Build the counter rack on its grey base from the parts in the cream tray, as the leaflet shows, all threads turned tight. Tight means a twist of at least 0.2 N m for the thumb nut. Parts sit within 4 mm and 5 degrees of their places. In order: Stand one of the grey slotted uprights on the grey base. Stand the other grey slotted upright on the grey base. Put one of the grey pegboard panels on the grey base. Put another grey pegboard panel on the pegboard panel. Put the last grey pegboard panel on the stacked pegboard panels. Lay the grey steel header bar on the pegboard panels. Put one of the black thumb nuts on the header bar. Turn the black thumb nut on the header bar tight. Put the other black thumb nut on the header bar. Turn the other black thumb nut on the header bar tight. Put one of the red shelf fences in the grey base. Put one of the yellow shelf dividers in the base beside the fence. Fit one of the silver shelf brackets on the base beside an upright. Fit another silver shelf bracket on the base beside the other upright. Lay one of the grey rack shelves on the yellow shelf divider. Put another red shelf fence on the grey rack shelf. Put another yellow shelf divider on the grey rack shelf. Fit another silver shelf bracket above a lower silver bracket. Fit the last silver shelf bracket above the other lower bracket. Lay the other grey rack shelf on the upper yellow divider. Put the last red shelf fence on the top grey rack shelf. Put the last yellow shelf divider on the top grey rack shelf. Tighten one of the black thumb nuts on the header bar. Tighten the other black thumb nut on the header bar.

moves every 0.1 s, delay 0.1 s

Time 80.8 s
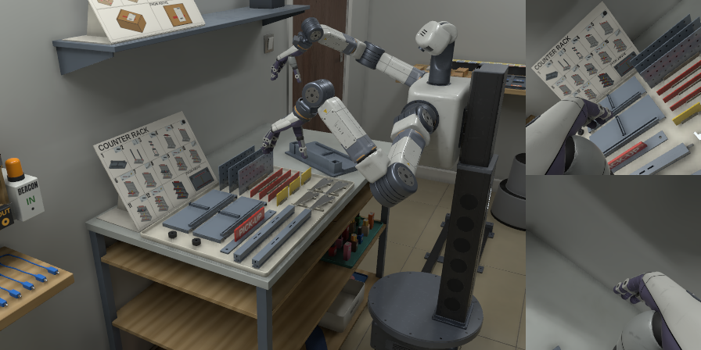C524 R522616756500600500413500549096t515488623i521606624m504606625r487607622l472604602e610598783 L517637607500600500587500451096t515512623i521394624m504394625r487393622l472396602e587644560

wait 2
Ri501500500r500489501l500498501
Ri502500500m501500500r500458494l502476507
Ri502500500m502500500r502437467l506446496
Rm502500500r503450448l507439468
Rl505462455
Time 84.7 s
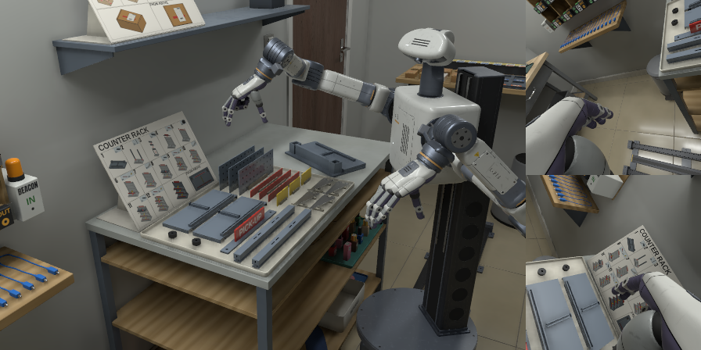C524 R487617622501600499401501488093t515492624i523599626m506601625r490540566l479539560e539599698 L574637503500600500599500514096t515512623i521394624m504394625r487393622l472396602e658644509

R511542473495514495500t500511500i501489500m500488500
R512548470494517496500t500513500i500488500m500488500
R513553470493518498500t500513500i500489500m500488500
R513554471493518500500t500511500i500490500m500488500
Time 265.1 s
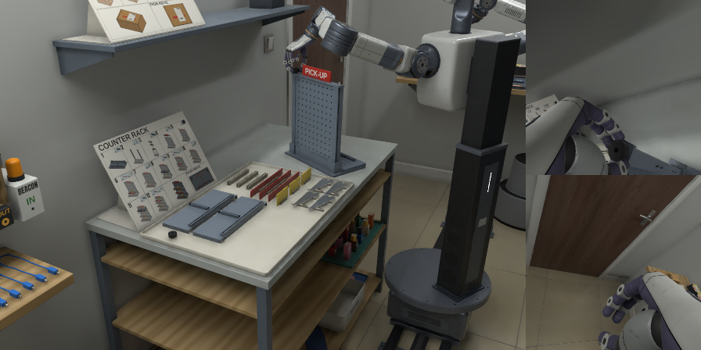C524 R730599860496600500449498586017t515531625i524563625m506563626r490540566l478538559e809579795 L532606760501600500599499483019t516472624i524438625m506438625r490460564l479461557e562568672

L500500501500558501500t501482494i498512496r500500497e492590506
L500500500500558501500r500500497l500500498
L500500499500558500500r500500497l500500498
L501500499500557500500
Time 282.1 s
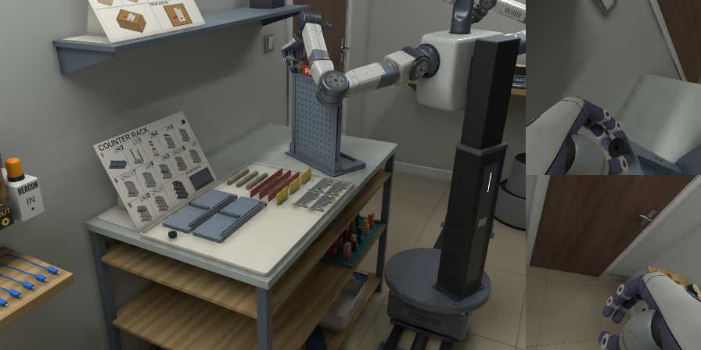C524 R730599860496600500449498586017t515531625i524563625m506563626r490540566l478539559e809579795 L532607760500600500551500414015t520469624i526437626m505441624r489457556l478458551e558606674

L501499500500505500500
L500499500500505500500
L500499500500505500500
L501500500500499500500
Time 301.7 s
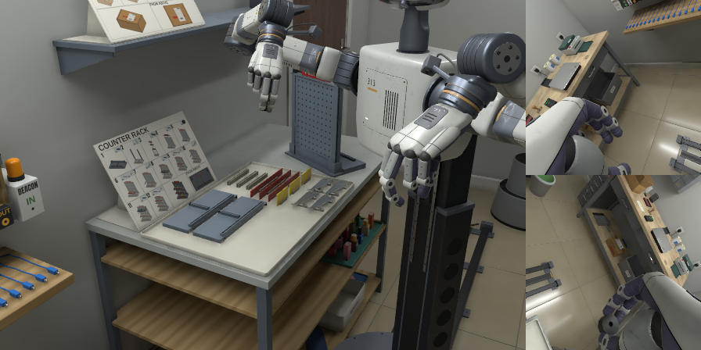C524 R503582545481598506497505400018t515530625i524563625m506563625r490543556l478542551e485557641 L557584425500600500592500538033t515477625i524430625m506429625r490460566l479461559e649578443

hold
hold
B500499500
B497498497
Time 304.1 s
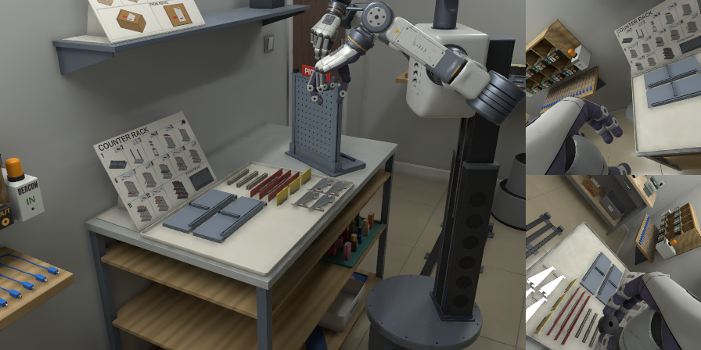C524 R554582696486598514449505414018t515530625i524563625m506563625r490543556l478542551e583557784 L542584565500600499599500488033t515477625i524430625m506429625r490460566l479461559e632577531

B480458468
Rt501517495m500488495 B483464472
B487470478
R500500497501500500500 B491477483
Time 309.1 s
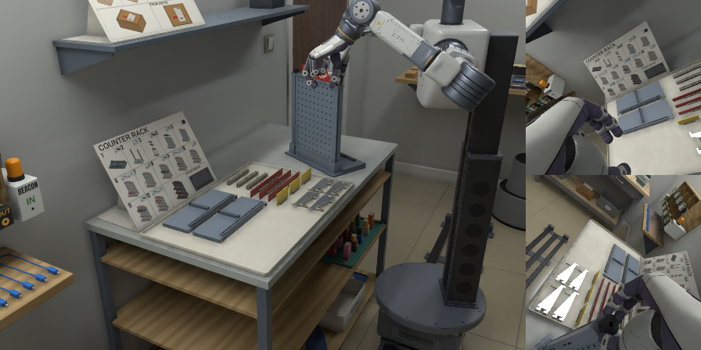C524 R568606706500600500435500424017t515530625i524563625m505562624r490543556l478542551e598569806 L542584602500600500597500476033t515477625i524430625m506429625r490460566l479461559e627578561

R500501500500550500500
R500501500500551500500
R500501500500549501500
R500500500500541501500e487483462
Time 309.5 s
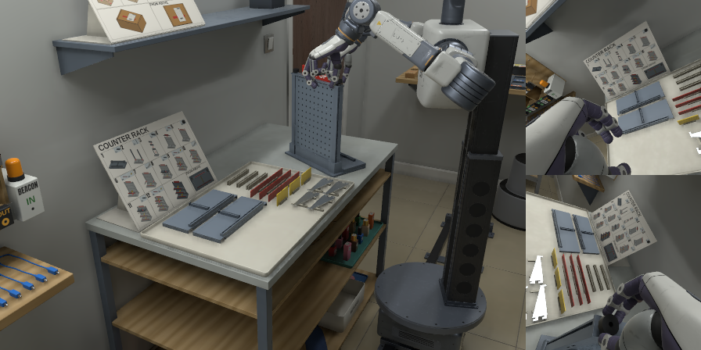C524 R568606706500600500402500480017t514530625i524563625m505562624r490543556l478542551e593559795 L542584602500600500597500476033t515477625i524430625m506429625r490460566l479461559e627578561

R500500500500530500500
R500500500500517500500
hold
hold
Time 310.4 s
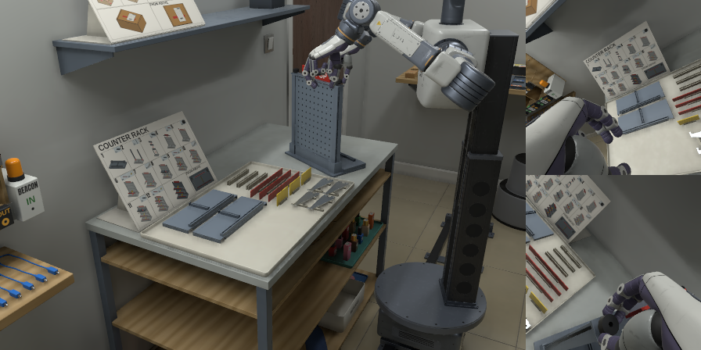C524 R568606706499600500403499523018t514529625i524563625m505562625r490543556l478542551e589554784 L542584602500600500597500476033t515477625i524430625m506429625r490460566l479461559e627578561

R500501500500478499500t500496500i500504500m500504500
R501501500500464500500t500495500i500506500m500505500r500499502l500499501
R501500501500454500500i500505500m501505500r500496504l501497503e516518542
R500499501499447500500t501499499i500502500r500499505l500499504
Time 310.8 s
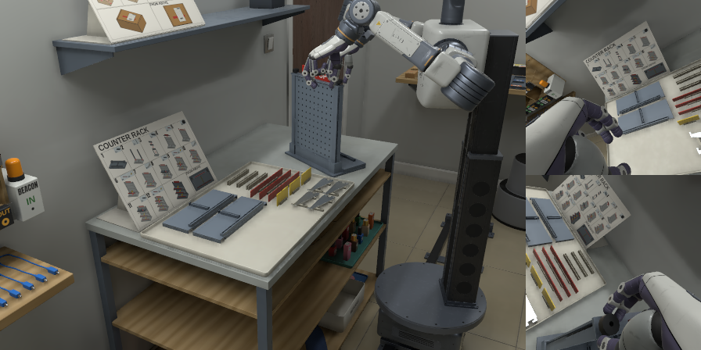C524 R568606706501600501401501488028t514524625i524568625m505567625r490542557l478541551e593559795 L542584602500600500597500476033t515477625i524430625m506429625r490460566l479461559e627578561

R500499501499446500500m501501500r500499503l500499503
R499500501499447500500t500501500r500501505l501500506
R499500500499448500500i499500500
R499500500499449500500l501500504
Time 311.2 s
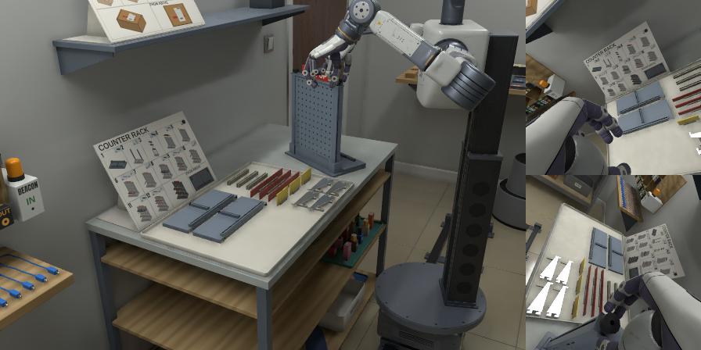C524 R569606706501600501427501431030t515524624i524569625m506569625r490541561l478539556e597567805 L542584602500600500597500476033t515477625i524430625m506429625r490460566l479461559e627578561

R499499499499449500500r500500502
R499500500500448500500r500499501
R499500500500447500500r500499501e484518478
R499500500500446500500r500499501
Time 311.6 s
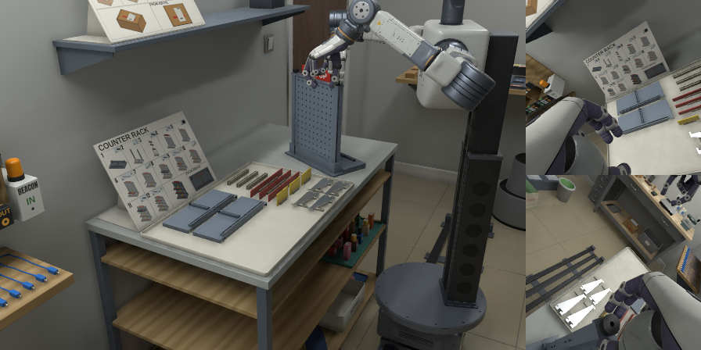C524 R568606706501600501488501401030t515524625i523569625m507569625r490541565l479539560e596577805 L542584602500600500597500476033t515477625i524430625m506429625r490460566l479461559e627578561

R499500499499445500500
R500500499499446500500
R500500499500446500500e480500457
R500500500500454501500e485487463
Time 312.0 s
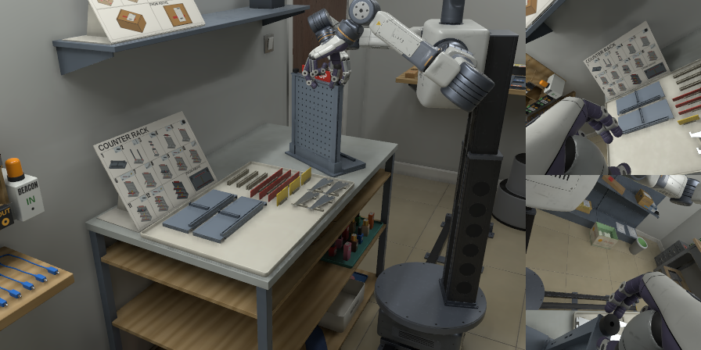C524 R568606706501600500557499418030t515524625i523569625m507569625r490540566l479539560e588582791 L542584602500600500597500476033t515477625i524430625m506429625r490460566l479461559e627578561

R500500500501465501500e491479474
R500500500501479500500e495482484
R500500500
R500500500500498500500
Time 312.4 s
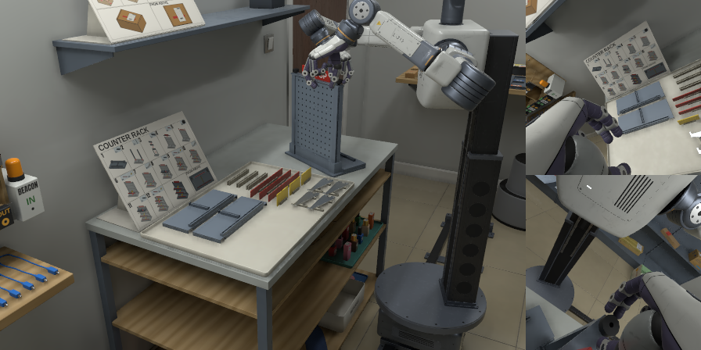C524 R568605706500600500590500457030t515524625i523569625m507569625r490540566l479539560e584576780 L542584602500600500597500476033t515477625i524430625m506429625r490460566l479461559e627578561

hold
hold
R500500500500501500500t500506500i500496501m500496501
R500500500500502500500
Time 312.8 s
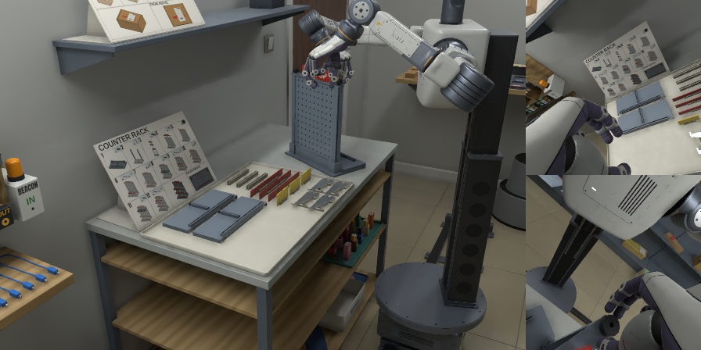C524 R568605706500600500591500458029t515525625i523569625m507569625r490540566l479539560e584576780 L542584602500600500597500476033t515477625i524430625m506429625r490460566l479461559e627578561

R500500500500503500500t500506500i500495500m500495500
R500500500500504500500t500500499i500493500m500494500
R500500500500513500500t500501499i500498499m500499499
R500500501500525500500t501510497i500496498m500497498r500500499l500500499e509499524
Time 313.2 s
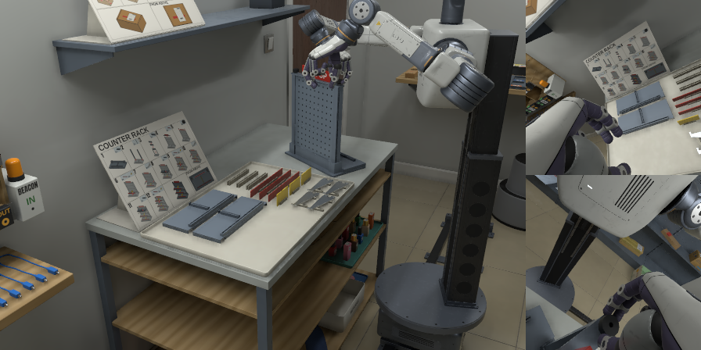C524 R568605706500600500588500453021t515527625i524564626m507564626r490540566l479539560e584576781 L542584602500600500597500476033t515477625i524430625m506429625r490460566l479461559e627578561

R500500501500541500500t502519495i499494498m499495497r500500497l500500497
R501500501500553500500t503523493i499491497m499491496
R501500501500559501500t504520494i498490497m499491497r500500497l501500497e525488547
R501500501500560501500r500500497l501501498
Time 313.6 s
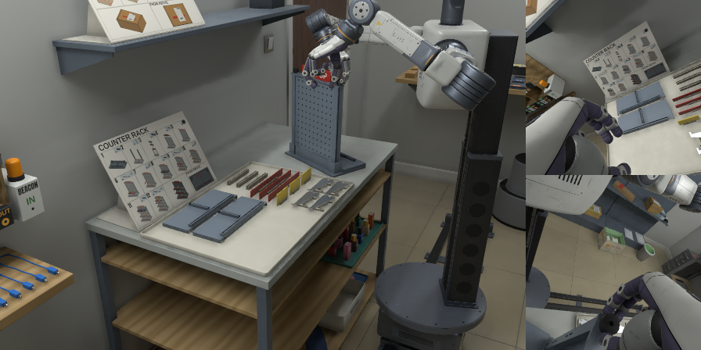C524 R568606706500600501548501412017t513531624i524564625m506564625r490540563l479539557e589576793 L542584602500600500597500476033t515477625i524430625m506429625r490460566l479461559e628577561

R501499500499557501500r500500497l501501498e526470533
R501499499499553500500r500500497l500500498e523464523
R500500499499549500500
R500500499500548500500r500501497l500500498
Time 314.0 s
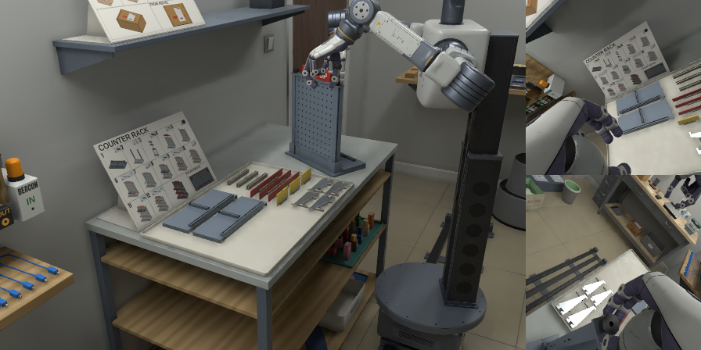C524 R568606706500600501475501403018t514531624i524564625m506563625r490540560l479540554e599565806 L542584602500600500597500476033t515477625i524430625m506429625r490460566l479461559e627578561

R501500500500547500500
R501500500500548500500e500473486
R500500499500549500500r499501498l500501498e490486479
R500500499500552500500
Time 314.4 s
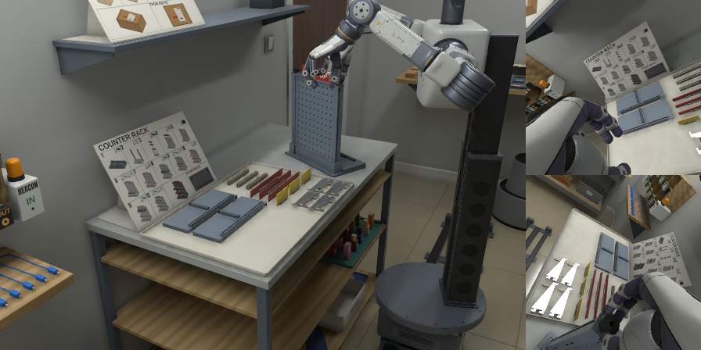C524 R568606706501600500422501438017t514531624i524564625m506563625r490541558l479540553e602553805 L542584602500600500597500476033t515477625i524430625m506429625r490460566l479461559e627578561

R499500499500556500500
R500500499500555501500i499489497r500502499l500501499
R500500499501546501500
R500499499501531500500e495481466
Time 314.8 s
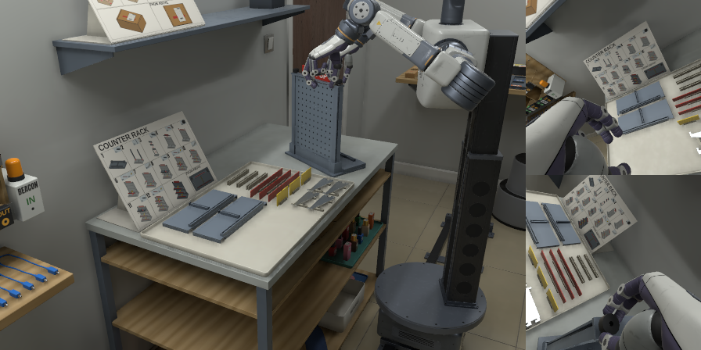C524 R568606706500600499400500504017t514531624i524564625m506563625r490542556l478542551e596546791 L542584602500600500597500476033t515477625i524430625m506429625r490460566l479461559e627577561

R500499500501516499500
hold
hold
R500500500500500500500
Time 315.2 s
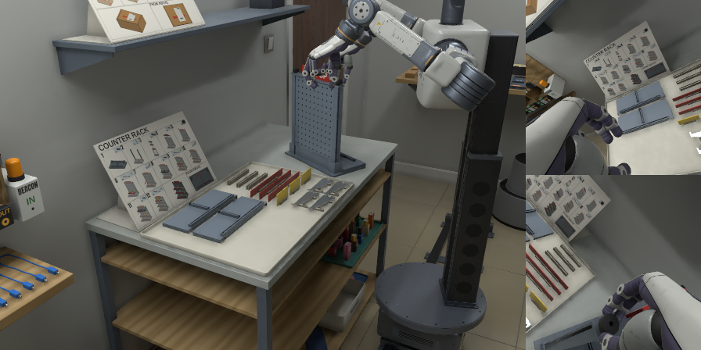C524 R568606706500600500403500524017t514531624i524564625m506563625r490543555l478542550e594541782 L542584602500600500597500476033t515477625i524430625m506429625r490460566l479461559e627578561

R500500500t505520494
Rt504516495i498491497m500494497
R500500500500499500500t501506498i499497499m500498499
R500500500500497500500t499499500i500501500m500501500
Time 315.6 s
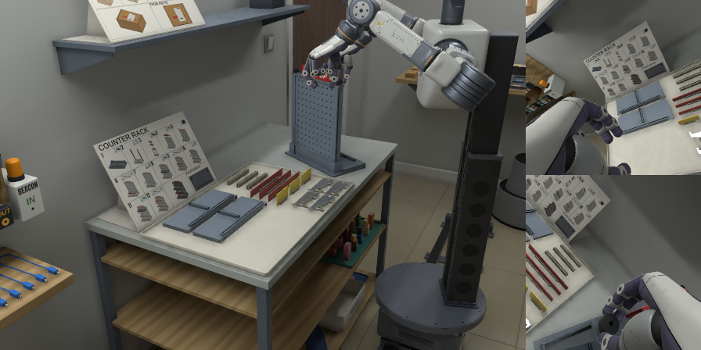C524 R568606706500600500403500524018t515530624i524564626m506563625r490543555l478542550e594541782 L542584602500600500597500476033t515477625i524430625m506429625r490460566l479461559e627578561

R500500500500489500500t500497500i500503500m500503500
R500500500500479499500t500495500i500505500m500505500
R500500500500466499500e508514534
R500500501500455500500r500499501l500500501
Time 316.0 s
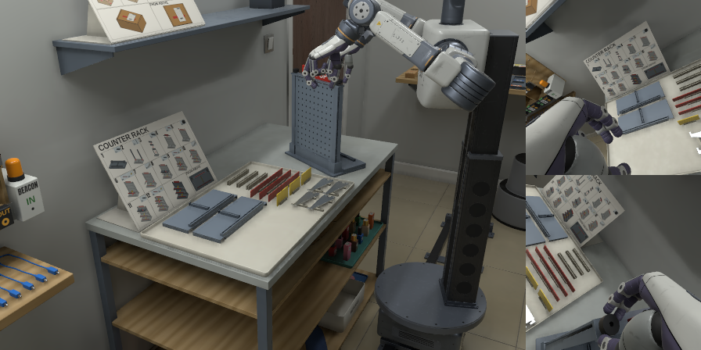C524 R568606706501600500400500505026t514526624i524568626m506567625r490543555l478542550e595543786 L542584602500600500597500476033t515477625i524430625m506429625r490460566l479461559e627578561

R500500502499448500500r500498504l500498504e515525546
R500500501499446500500r500497505l501497504
R500500501499448500500t501500500r500499506l501499503
R500500500499449500500l501498503
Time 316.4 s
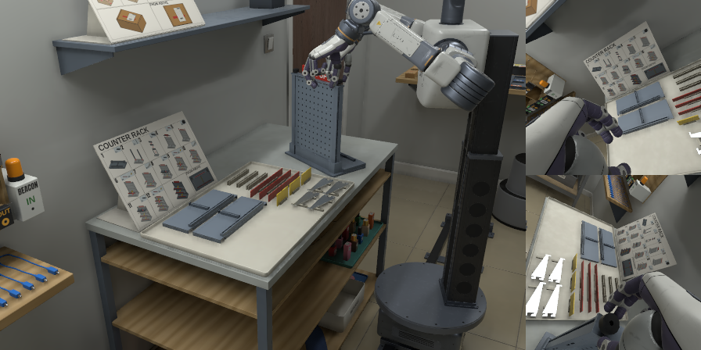C524 R568606706500600501420501440029t514525624i524570626m506569625r490540560l478540554e600551802 L542584602500600500597500476033t515477625i524430625m506429625r490460566l479461559e627578561

R499499500499450500500r500500502l501499503
R499499499499451500500r500500502e490541501
R499500500500450500500r500500502l500500502
R499501500500447500500r500500502
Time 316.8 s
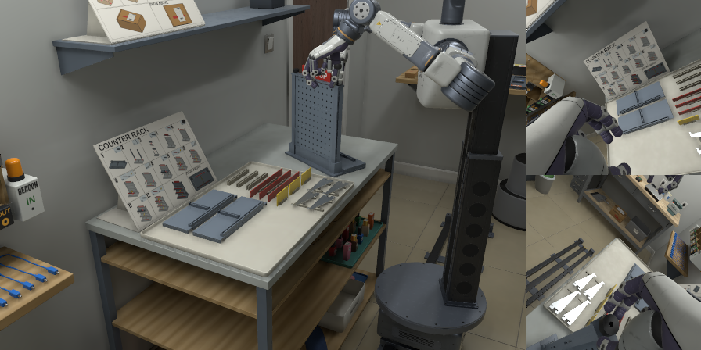C524 R568605706501600500474500403029t515525624i524570626m506569625r490540564l479538557e600564807 L542584602500600500597500476033t515477625i524430625m506429625r490460566l479461559e627578561

R499501500500446500500r500500502
R500501499499446500500l500501501
R500500499500446500500
R500500499500445501500e479499457
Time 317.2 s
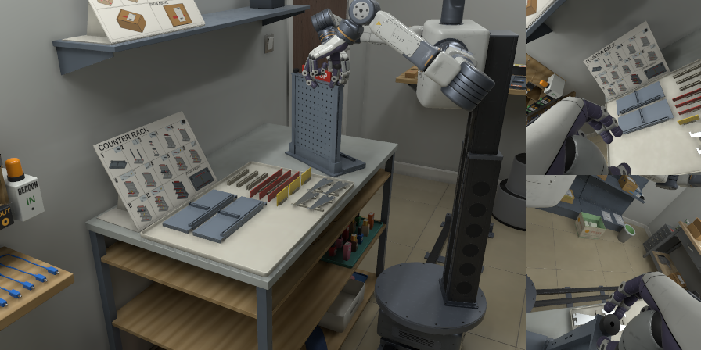C524 R568606706501600500545500411029t515525624i524570626m506569625r490540566l478539559e592576798 L542584602500600500597500476033t515477625i524430625m506429625r490460566l479461559e627578561

R500500499500451501500
R500500500500461500500
R500500500500475500500e492497477
hold
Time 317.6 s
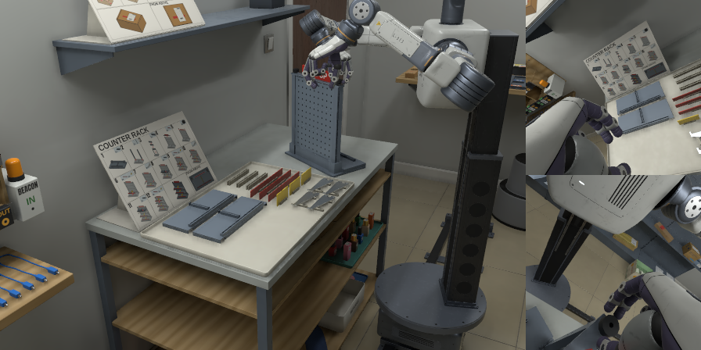C524 R568606706501600500588499452029t515525624i524570626m506569625r490540566l478539559e585577783 L542584602500600500597500476033t515477625i524430625m506429625r490460566l479461559e627578561

hold
R500500501501500500500
hold
hold
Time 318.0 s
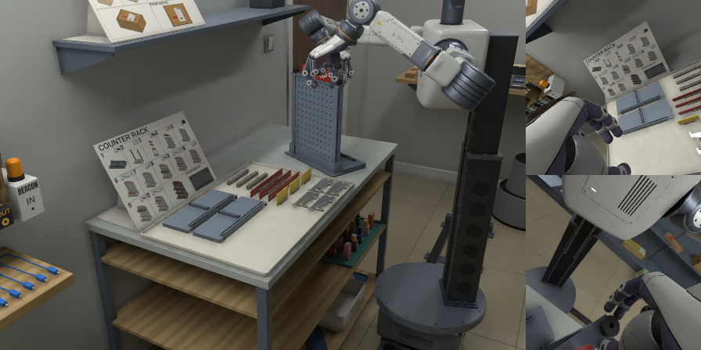C524 R568605706500600500591500458029t515525624i524570626m506569625r490540566l478539559e584576780 L542584602500600500597500476033t515477625i524430625m506429625r490460566l479461559e627578561

hold
hold
R500500500500501500500t500504500i499494500m501495500
R500500500500502500500
R500500500500503500500t500504500i500494500m500495500
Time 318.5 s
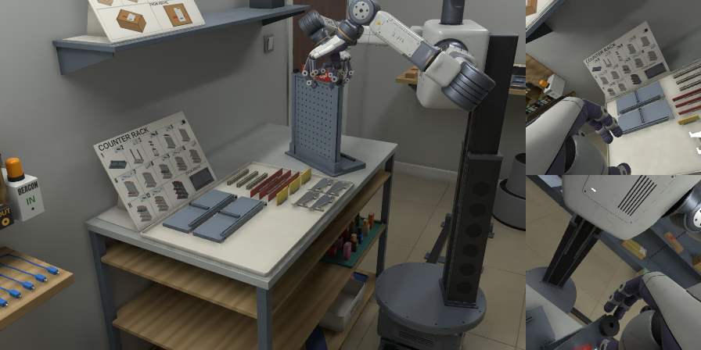C524 R568606706500600500590500457027t515525624i524568626m506568625r490540566l478539559e584576780 L542584602500600500597500476033t515477625i524430625m506429625r490460566l479461559e627578561

R500500500500504500500t500499500i500494500m500495500
R500500500500513500500i500494500m499500500
R500500500500525501500t500501500i500498500m500499500
R500501501500541501500t501510498i499498499m500497499r500500499e515497537
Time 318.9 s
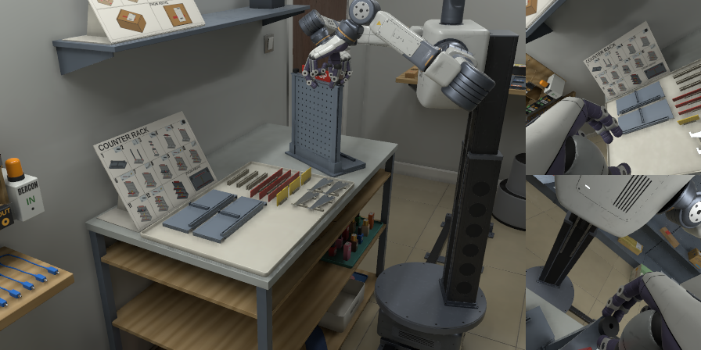C524 R568605706500600501587500450021t515526624i524561626m506563626r490540566l478539559e584576782 L542584602500600500597500476033t515477625i524430625m506429625r490460566l479461559e627578561

R500501501499553500500t501515496i499494497m500493497r500500497l501500497
R500500501499560500500t502515496i499493497m500492497
R501500501499560500500t502515496i499492497m499491496r500500497e527482543
R501500500499556500500t502517495i498492497m499490496r500500497l501500498e526469533
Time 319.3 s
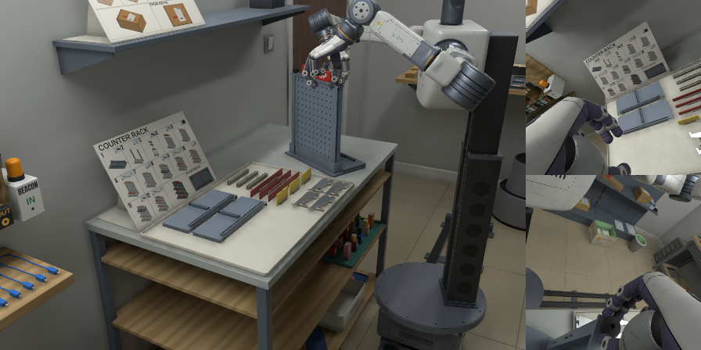C524 R568606706500600501538501408018t515529624i524560625m507564625r490540563l479539557e591574797 L542584602500600500597500476033t515477625i524430625m506429625r490460566l479461559e627577561

R500500500499553500500t502518495m499489496l500500498
R500500500500550500500i498492497r500500497l500500498e519460512
R500499500500548500500l500500498
R500500500500548500500r500501497l500501498
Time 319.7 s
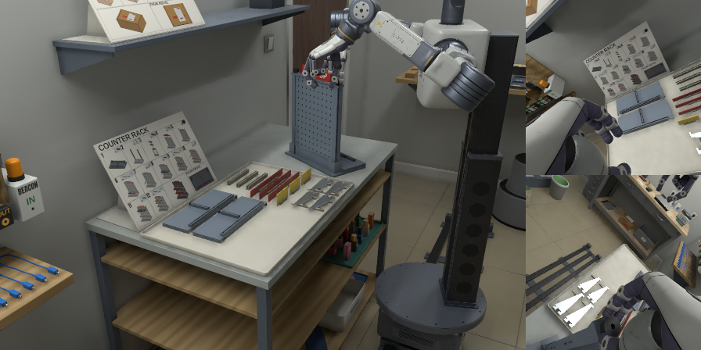C524 R568606706500600500467500406017t515529624i523560625m506563625r490540560l479539555e600562807 L542584602500600500597500476033t515477625i524430625m506429625r490460566l479461559e627578561

R500500500500548500500e498477486
R500500500500549500500e488491479
R499500500500551500500r499501498l500501498
R499500499500556500500
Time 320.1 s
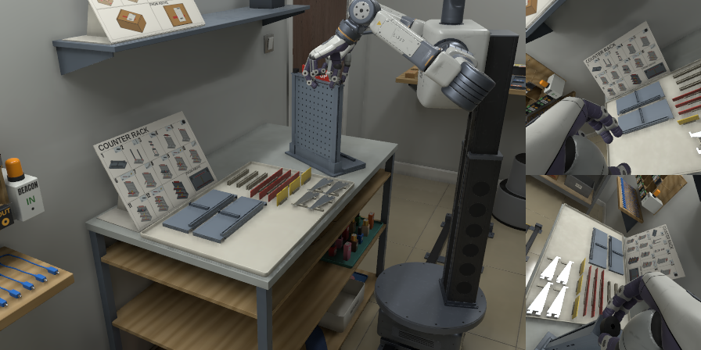C524 R569606706500600501417501444017t515529624i523560625m506563625r490541558l479540553e600552803 L542584602500600500597500476033t515477625i524430625m506429625r490460566l479461559e627578561

R500500499500555500500
R500500499500546501500m500490495r500502499l500501500e489478455
R500500500500531501500e496480467
R500500500500515500500
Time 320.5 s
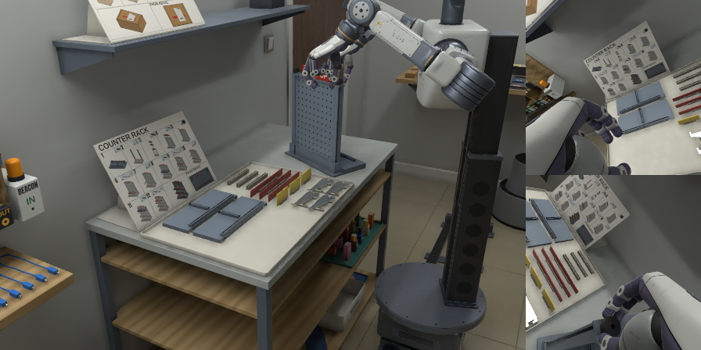C524 R568606706500600500401500511017t515529624i523560625m506563625r490542556l478542551e594544786 L542584602500600500597500476033t515477625i524430625m506429625r490460566l479461559e627577561

hold
hold
hold
Rt501515496i499494498m499492497
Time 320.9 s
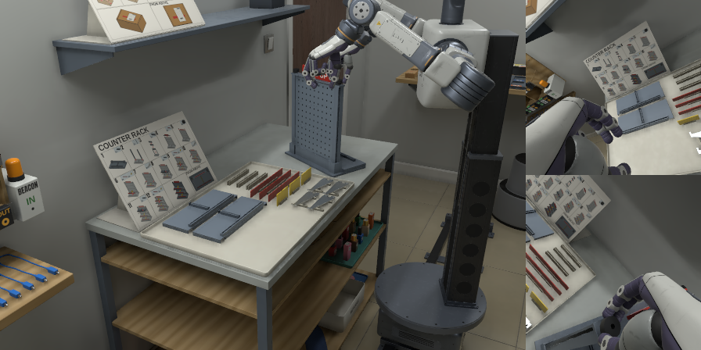C524 R568606706500600500403500524017t515529624i523560625m506563625r490543556l478542551e594541782 L542584602500600500597500476033t515477625i524430625m506429625r490460566l479461559e627578561

R500500500500497500500t500506499i500498499m500497499
R501500500500488500500t500499500i500501500m500501500
R501500501500478500500t500497500i500503500m500503500
R500500501500464500500t500495500i500504500m500505500e509514534
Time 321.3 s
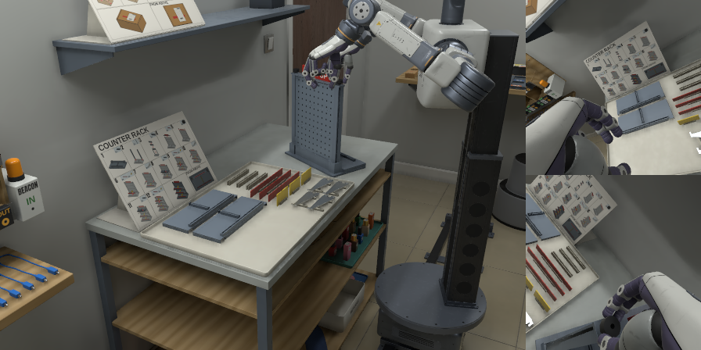C524 R568606706500600500400500510021t515527624i523562625m506565625r490543556l478542551e595543786 L542584602500600500597500476033t515477625i524430625m506429625r490460566l479461559e627578561

R500500501500454500500
R500500501500448500500
R500500501500446500500t500500499i500504500r500498504l501498502
R499500500499448500500t500501500l501498503e511527530
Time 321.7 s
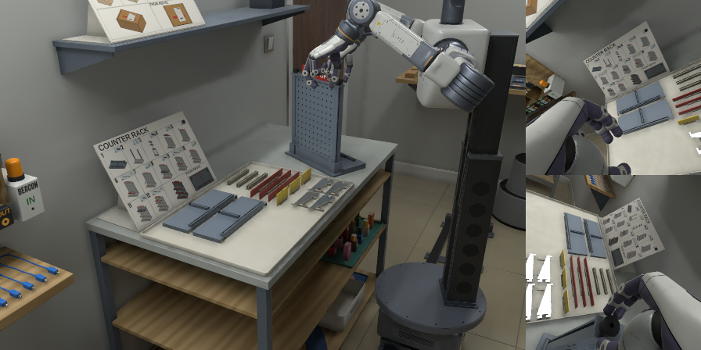C524 R569606706500600501411501454028t515524624i523565625m506569625r490543556l478542551e598549799 L542584602500600500597500476033t515477625i524430625m506429625r490460566l479461559e627578561

R499499500499449500500r500499504l500499504
R499499500499450500500r500499504l500499503e498534511
R499500500499451500500i500501500r500499505l500499504e489545501
R499501500499450500500r500499504l501499503
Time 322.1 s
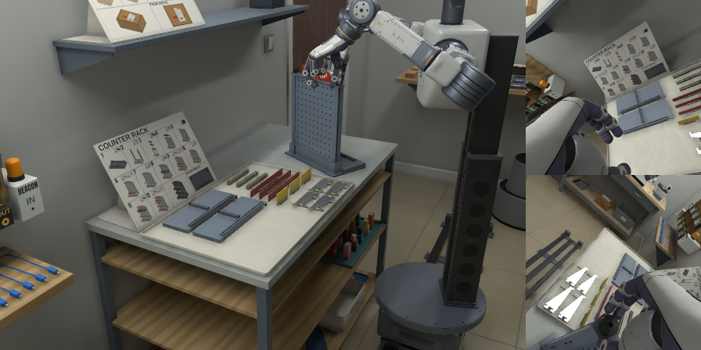C524 R568606706500600501468501405029t515524624i523569625m506569625r490541563l478539556e599565807 L542584602500600500597500476033t515477625i524430625m506429625r490460566l479461559e627578561

R499501500500448500500
R499500499500446500500r500500502l501500502
R500500499500445500500
R500500499500445500500l500500501e477510459
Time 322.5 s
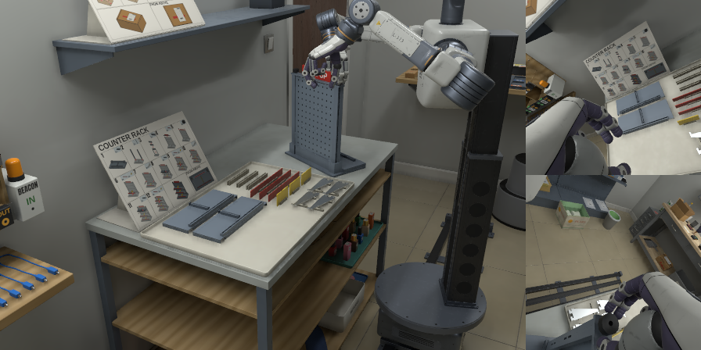C524 R568606706500600500529500404029t515524624i523569625m506569625r490540565l479539559e594575801 L542584602500600500597500476033t515477625i524430625m506429625r490460566l479461559e627578561

R500500499500446500500e480498458
R500500499500452500500
R500500500500462501500
R500500500500476501500e492497478
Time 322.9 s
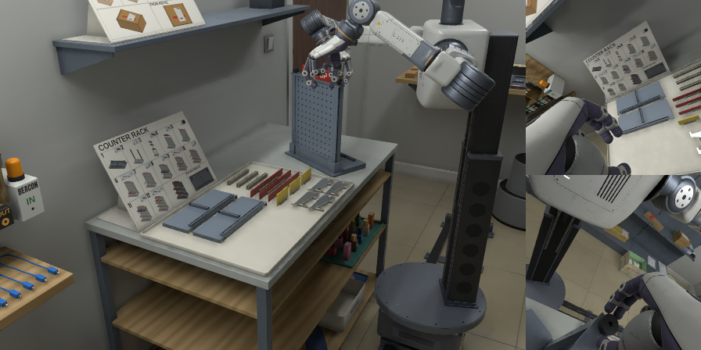C524 R568606706501600500583499444029t515524624i523569625m506569625r490540566l479539559e586577786 L542584602500600500597500476033t515477625i524430625m506429625r490460566l479461559e627577561

hold
R500500501501497500500
hold
hold
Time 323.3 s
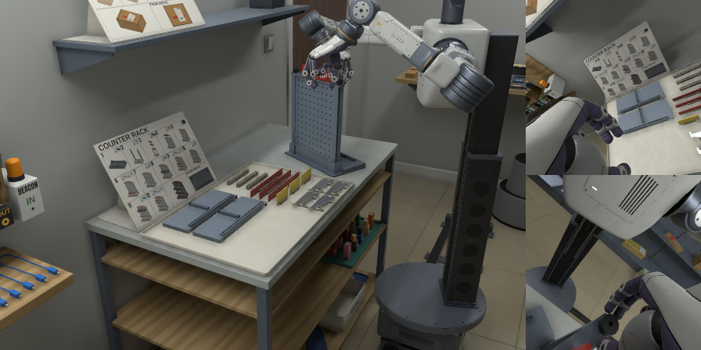C524 R568606706500600500591500458029t515524624i523569625m506569625r490540566l479539559e584576780 L542584602500600500597500476033t515477625i524430625m506429625r490460566l479461559e627579561

R499500499500502500500t500505500i500496500m500495500
hold
R500500500500503500500t500505500i500496500m500495500
R500500501500504500500t500504500i500496500m500495500
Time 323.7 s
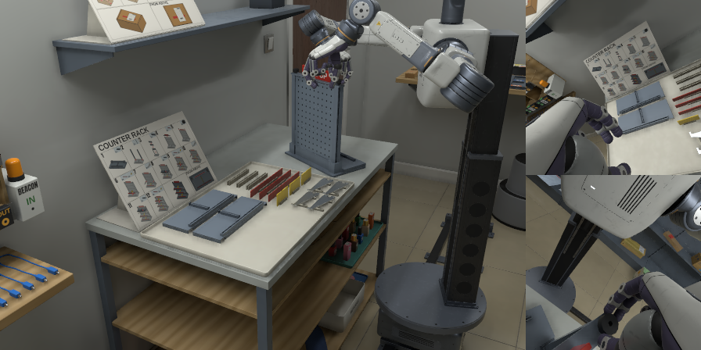C524 R568606706500600500590500456022t515528624i524566625m506565625r490540566l479539559e584576780 L542584602500600500597500476033t515477625i524430625m506429625r490460566l479461559e627579561

R500500501500513500500t500499500i500501500m500495500
R500500500500525500500t500503499i500499500m500498499
R500500501500541500500t502512497i499496499m500496498r500500498l500500498e515497537
R501500501500553500500t502519495i499492498m500494497r500500497l501500497
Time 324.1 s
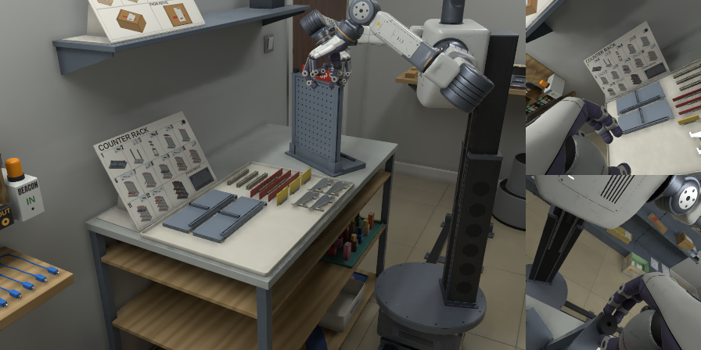C524 R568606706500600500577500436020t514528624i524565625m506562626r490540566l479539559e585576784 L542584602500600500597500476033t515477625i524430625m506429625r490460566l479461559e627579561

R501500501500559501500t503520493i499491497m500492496
R501500500499558501500t503518494r500500497l501501497e526482541
R501500500499545500500t503519494i499489497m499490496r500500497
R501499499499529500500m499491497l500500498
